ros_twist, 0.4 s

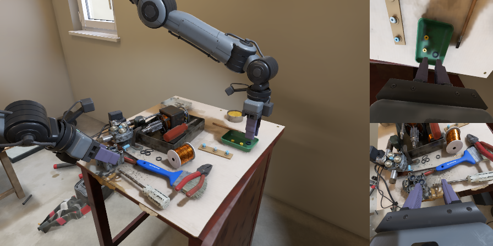R 312 35 80, 6 70 -71, 100 -8 0, 50. L 559 409 53, 0 0 -100, 2 100 0, 20. Base. Camera 768 -255 440, -51 72 -47, 81 59 1

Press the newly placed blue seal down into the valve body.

right_twist: {linear: {x: 0.000, y: 0.000, z: 0.000}, angular: {x: 0.00, y: 0.00, z: 0.00}}
right_gripper: {position: 0.050}
left_twist: {linear: {x: 0.008, y: 0.014, z: -0.005}, angular: {x: -0.01, y: 0.01, z: -0.02}}
left_gripper: {position: 0.020}
cmd_vel: {linear: {x: 0.000, y: 0.000}, angular: {z: 0.000}}
